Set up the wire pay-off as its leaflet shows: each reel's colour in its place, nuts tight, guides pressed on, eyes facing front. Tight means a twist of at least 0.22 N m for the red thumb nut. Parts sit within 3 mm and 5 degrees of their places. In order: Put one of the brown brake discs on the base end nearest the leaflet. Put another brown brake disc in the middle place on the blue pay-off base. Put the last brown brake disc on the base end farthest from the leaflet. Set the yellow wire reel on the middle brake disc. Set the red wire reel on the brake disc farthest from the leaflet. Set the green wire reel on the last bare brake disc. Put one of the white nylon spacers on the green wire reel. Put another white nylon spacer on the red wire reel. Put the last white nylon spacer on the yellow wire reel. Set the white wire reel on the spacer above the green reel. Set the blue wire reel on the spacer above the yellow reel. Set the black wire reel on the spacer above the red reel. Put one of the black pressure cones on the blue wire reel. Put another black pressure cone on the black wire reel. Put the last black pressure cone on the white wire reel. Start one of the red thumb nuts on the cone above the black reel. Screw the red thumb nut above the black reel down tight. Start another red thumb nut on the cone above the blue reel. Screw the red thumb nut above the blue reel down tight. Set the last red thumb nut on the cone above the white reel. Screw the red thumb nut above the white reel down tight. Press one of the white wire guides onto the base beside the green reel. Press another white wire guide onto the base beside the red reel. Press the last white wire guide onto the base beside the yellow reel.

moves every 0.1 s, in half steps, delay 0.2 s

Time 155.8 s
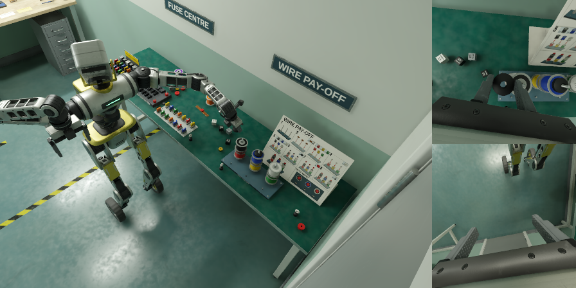C550 R368724427500600499571501571110e298688434 L543777508534591524558500418042e486740554

L519532479
L508530497
L504514500
hold
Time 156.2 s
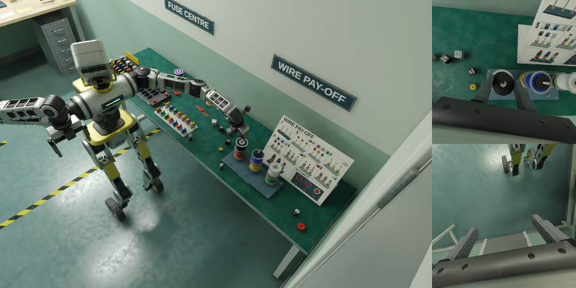C550 R368724427500600499571501571110e298688434 L548780501535591524557500418042e485740544

hold
L498516500
L498532500
L500538500
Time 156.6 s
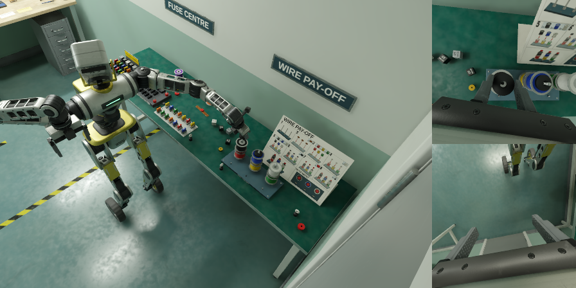C550 R368724427500600500571500571110e298688434 L548782501535591524557500418042e485741544

L500536500
L500534500
L500532500502500500514
L500518500
